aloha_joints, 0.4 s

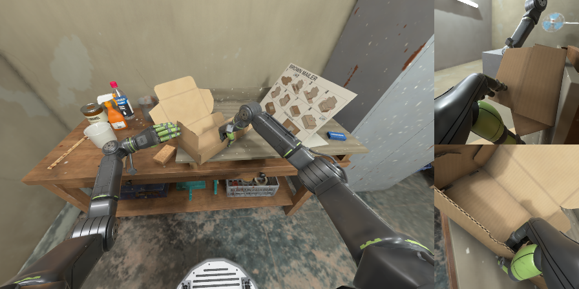R joints 62 18 -51 68 58 -74 -10, 604 -71 97, -6 -8 -100, 69 72 -10, 0, tips 16 37 123, 20 50 123, 5 49 123, -12 47 120, -27 50 110. L joints 35 19 4 65 109 -81 -123, 594 179 162, 67 -67 -33, 34 67 -66, 96, tips 14 9 124, 21 -101 126, 4 -110 124, -13 -103 122, -28 -100 105. Torso joints 378. Base. Head -2 44. Camera 99 -3 581, 72 -3 -69, -4 -100 0
[0.603, 0.324, 0.065, 1.127, 1.905, -1.407, -2.141, 1.00, 0.014, 0.009, 0.124, 0.021, -0.101, 0.126, 0.004, -0.110, 0.124, -0.013, -0.103, 0.122, -0.028, -0.100, 0.105, 1.090, 0.306, -0.886, 1.195, 1.018, -1.294, -0.172, 0.00, 0.016, 0.037, 0.123, 0.020, 0.050, 0.123, 0.005, 0.049, 0.123, -0.012, 0.047, 0.120, -0.027, 0.050, 0.110, 0.378, 0.000, 0.000, 0.000, -0.041, 0.769]

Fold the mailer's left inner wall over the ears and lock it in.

[0.646, 0.318, 0.047, 1.067, 1.890, -1.425, -2.191, 0.99, 0.015, 0.009, 0.124, 0.021, -0.102, 0.125, 0.004, -0.102, 0.125, -0.013, -0.103, 0.122, -0.028, -0.102, 0.104, 1.068, 0.301, -0.897, 1.172, 1.013, -1.277, -0.184, 0.00, 0.019, 0.067, 0.109, 0.020, 0.035, 0.116, 0.005, 0.044, 0.120, -0.012, 0.046, 0.119, -0.027, 0.050, 0.110, 0.378, 0.000, 0.000, 0.000, -0.041, 0.769]
